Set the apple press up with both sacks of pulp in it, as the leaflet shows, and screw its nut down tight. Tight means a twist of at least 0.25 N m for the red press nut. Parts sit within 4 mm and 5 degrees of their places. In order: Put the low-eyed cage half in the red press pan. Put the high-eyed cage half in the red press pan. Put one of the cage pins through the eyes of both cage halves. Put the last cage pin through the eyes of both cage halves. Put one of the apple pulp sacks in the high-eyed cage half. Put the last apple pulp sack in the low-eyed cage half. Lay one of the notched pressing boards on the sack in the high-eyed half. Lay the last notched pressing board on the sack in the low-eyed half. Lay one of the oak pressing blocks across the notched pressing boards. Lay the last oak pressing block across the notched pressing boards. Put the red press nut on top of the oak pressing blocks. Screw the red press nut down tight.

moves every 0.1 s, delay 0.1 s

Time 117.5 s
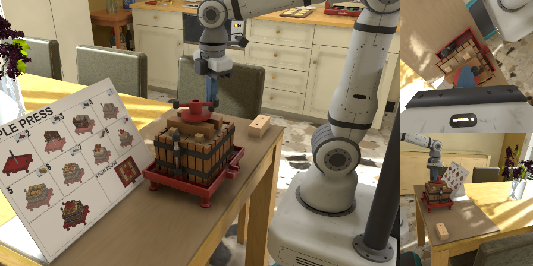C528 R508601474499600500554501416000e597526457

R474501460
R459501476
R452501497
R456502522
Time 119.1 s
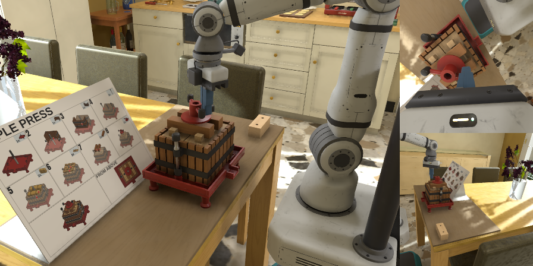C528 R504602462500600501554501416000e595526459

R473501500
R486500502
hold
hold
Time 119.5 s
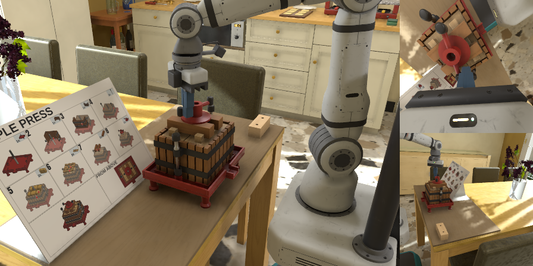C528 R492602460500600500554500416000e583526459

hold
R498500501
R496500502
R495500503
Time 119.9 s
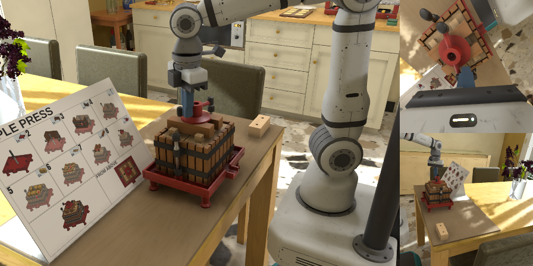C528 R491602460500600500554500416000e583526459

R495500503
R495500503
R495500504
R495500504
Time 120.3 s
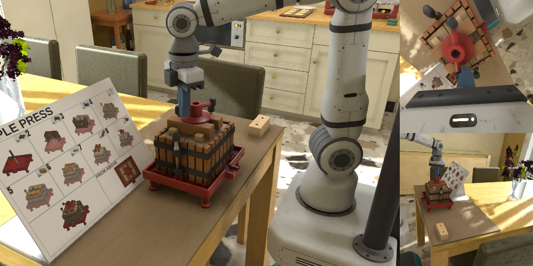C528 R489602461500600500554500416000e581526460

R495500504
R500500500500500500500
R500500499
hold
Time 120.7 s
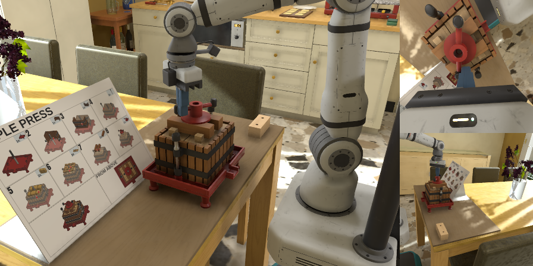C528 R489603462501600500554500416000e579526460

hold
hold
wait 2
R497500502
R495500504
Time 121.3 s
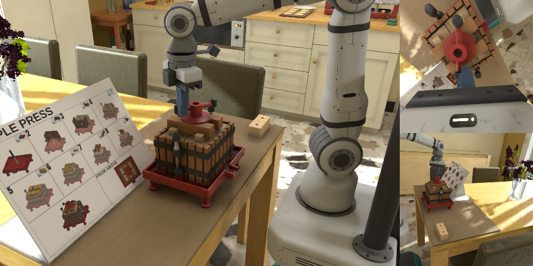C528 R489603462500600500554500416000e580526460

R495500504
hold
hold
R500495499
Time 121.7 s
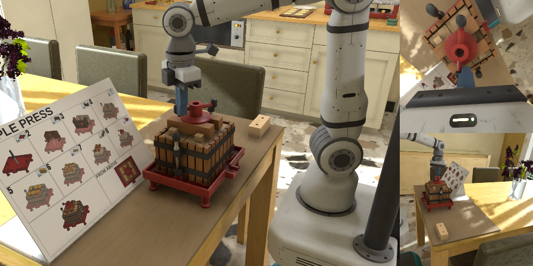C528 R488602463501600500554499416000e578526460

R503489497
R504478497
R503470498500500501540
R500464499500500500540
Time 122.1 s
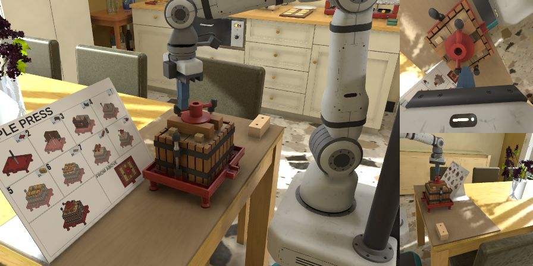C528 R489596462500600500554500416000e581526460

R500463500500500500540
R500469500500500500540
R501477500500500500540
R500488500500500500540
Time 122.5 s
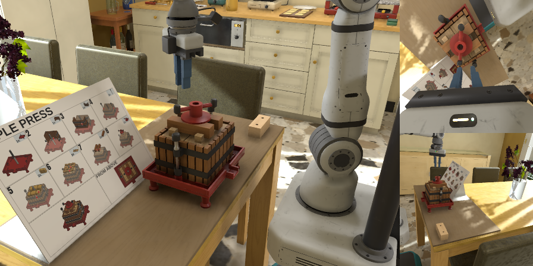C528 R489582462500600500554500416024e582526460

R500496500500500500540
R500500500500500500540
R500500500500500500534
hold
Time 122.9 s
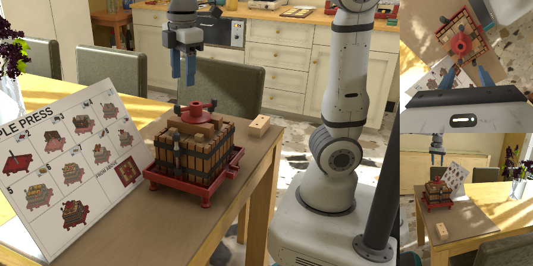C528 R489580462500600500554500416055e582526460

hold
hold
hold
hold
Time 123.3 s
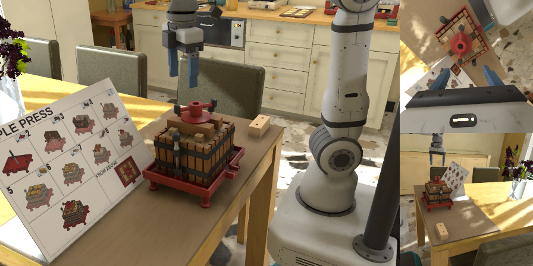C528 R489580462500600500554500416080e582526460

hold
hold
hold
hold
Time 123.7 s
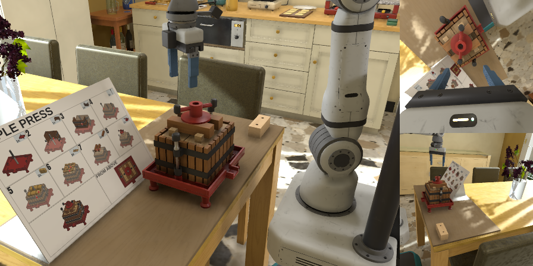C528 R489580462500600500554500416080e582526459

hold
hold
hold
hold
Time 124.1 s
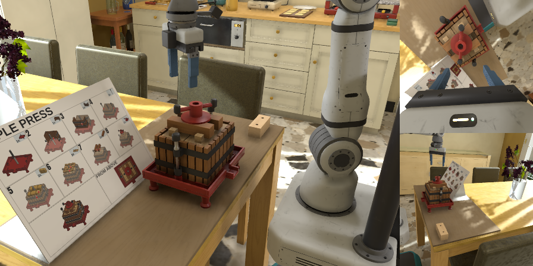C528 R489580462500600500554500416080e582526459

done
